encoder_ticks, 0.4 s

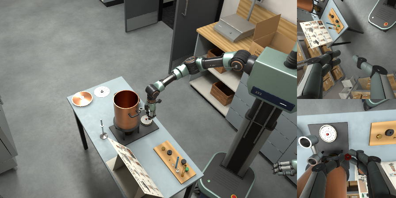R joints -6 59 69 63 -70 -88, 377 -636 980, 7 -1 -100, 35 94 1, 9, tips 0 -12 145, 12 13 147, -12 15 147. L joints 5 37 131 69 -97 -23, 418 193 1208, 22 -53 -82, -42 70 -57, 28, tips 0 23 145, 12 -22 147, -12 -22 146. Torso joints 932. Base. Camera 1316 12 2363, -56 -40 -73, -60 80 3
1982,2720,2839,2765,1250,1048,9,0,-12,145,12,13,147,-12,15,147,2108,2467,3541,2833,943,1787,28,0,23,145,12,-22,147,-12,-22,146,932,0,0,2048

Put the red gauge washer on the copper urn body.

2071,2760,2646,2817,1229,868,0,0,-9,144,12,12,146,-12,11,146,2109,2466,3540,2833,942,1787,29,0,24,145,12,-22,147,-12,-22,146,932,0,0,2048
